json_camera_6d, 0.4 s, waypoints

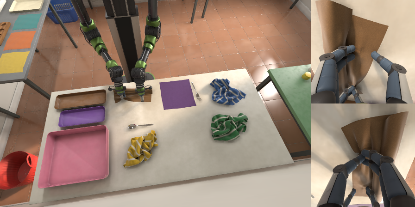R -261 -57 1181, 1 44 90, -13 -89 44, 0, tips 0 -3 145, 12 5 147, -12 2 146. L -107 -53 1183, 1 41 91, 13 90 -40, 37, tips 0 28 145, 12 -26 147, -12 -27 147. Base. Camera 1057, -1 -44 -90
{"right": {"position": [-0.261, -0.057, 1.181], "rotation": [-0.991, 0.122, -0.050, -0.132, -0.889, 0.438], "gripper": 0.000, "thumb": [0.000, -0.003, 0.145], "index": [0.012, 0.005, 0.147], "middle": [-0.012, 0.002, 0.146]}, "left": {"position": [-0.107, -0.053, 1.183], "rotation": [0.991, -0.128, 0.041, 0.134, 0.905, -0.405], "gripper": 0.037, "thumb": [0.000, 0.028, 0.145], "index": [0.012, -0.026, 0.147], "middle": [-0.012, -0.027, 0.147]}, "base": [0.000, 0.000, 0.000]}

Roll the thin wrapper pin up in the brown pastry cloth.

{"right": {"position": [-0.261, -0.057, 1.181], "rotation": [-0.991, 0.122, -0.050, -0.132, -0.889, 0.438], "gripper": 0.000, "thumb": [0.000, 0.012, 0.137], "index": [0.012, -0.008, 0.141], "middle": [-0.012, -0.007, 0.141]}, "left": {"position": [-0.107, -0.051, 1.185], "rotation": [0.991, -0.125, 0.049, 0.134, 0.906, -0.402], "gripper": 0.037, "thumb": [0.000, 0.027, 0.145], "index": [0.012, -0.026, 0.147], "middle": [-0.012, -0.027, 0.147]}, "base": [0.000, 0.000, 0.000]}
